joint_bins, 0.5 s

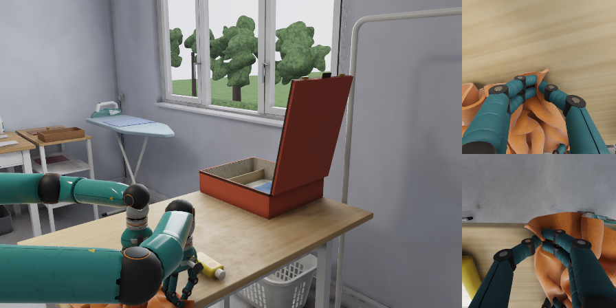R joints 91 56 -63 85 -97 89 44, 567 -204 18, -2 0 -100, -100 -8 2, 0, tips 0 -4 145, 12 12 146, -12 12 146. L joints 99 25 -64 72 -103 95 50, 534 -20 18, -5 2 -100, 96 -26 -6, 0, tips 0 6 146, 12 -9 146, -12 -10 146. Torso joints 397. Base. Camera 106 -956 624, 62 74 -25, 76 -65 -1

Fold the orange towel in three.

130 131 130 132 130 131 131 0 128 128 128 128 128 128 128 128 128 131 131 131 130 130 131 133 0 128 128 128 128 128 128 128 128 128 128 128 128 128
